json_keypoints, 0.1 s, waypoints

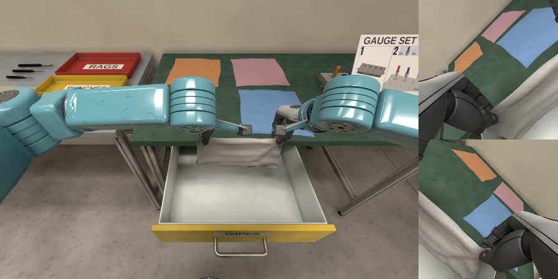R 482 -186 948, 0 0 -100, 100 1 0, 0, tips 15 46 122, 22 55 126, 4 52 123. L 483 10 947, 0 0 -100, -100 -1 0, 0, tips 14 -42 123, 16 -56 125, 4 -55 124. Base. Head 0 49. Camera 166 0 1309, 66 0 -75, 0 -100 0
{"right": {"points": [482.4, -185.8, 1068.0, 471.9, -185.7, 948.0, 491.9, -185.6, 948.0], "thumb": [14.7, 45.6, 122.4], "index": [21.9, 54.7, 125.6], "middle": [3.8, 51.6, 123.5]}, "left": {"points": [482.7, 10.1, 1067.4, 472.7, 9.8, 947.4, 492.7, 10.0, 947.4], "thumb": [14.2, -42.1, 122.8], "index": [16.4, -56.3, 124.7], "middle": [4.0, -54.6, 124.2]}, "base": [0.0, 0.0, 0.000], "head": [0.001, 0.851]}

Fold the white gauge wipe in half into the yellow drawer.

{"right": {"points": [482.5, -185.3, 1067.7, 472.3, -185.2, 947.7, 492.3, -185.3, 947.7], "thumb": [18.2, 67.4, 111.3], "index": [19.6, 36.2, 117.3], "middle": [4.4, 45.9, 121.0]}, "left": {"points": [482.1, 9.8, 1067.4, 472.5, 9.7, 947.4, 492.5, 9.7, 947.4], "thumb": [18.4, -64.6, 112.5], "index": [19.4, -38.4, 116.9], "middle": [4.8, -47.3, 120.6]}, "base": [-0.1, -0.1, 0.000], "head": [-0.007, 0.851]}
